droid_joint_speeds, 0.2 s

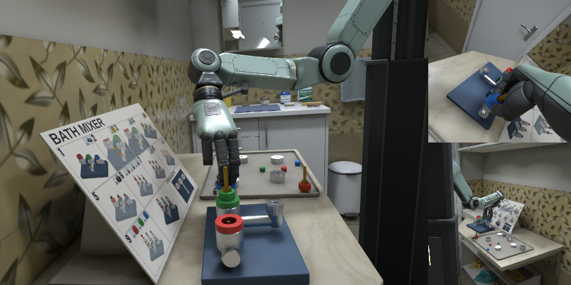R joints 37 30 69 37 -93 -79, 611 -245 118, 0 0 -100, 70 72 0, 24, tips 19 34 148, 31 77 150, 8 77 149, -13 50 69. Torso joints 753. Base. Camera 1104 140 337, -75 -62 -23, -63 78 -7

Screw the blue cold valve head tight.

[-0.06, -0.49, 0.81, -0.36, 0.57, 1.44, 0.92, 0.001, 0.001, 0.005, 0.000, 0.000, 0.000, 0.000, 0.000, 0.000, 0.000, 0.003, -0.005, 0.000, 0.000, 0.000, 0.00]
